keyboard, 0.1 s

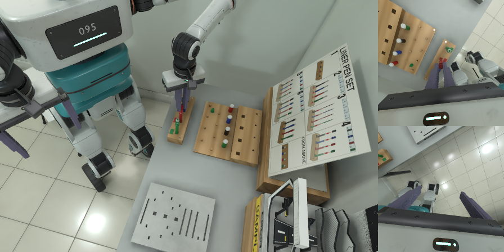R -318 556 319, 0 100 0, -75 0 -66, 128. L 23 680 544, 0 100 0, -92 0 -40, 14. Base. Camera 817, 6 83 56, 100 -7 0

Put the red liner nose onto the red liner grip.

L> e11 x14
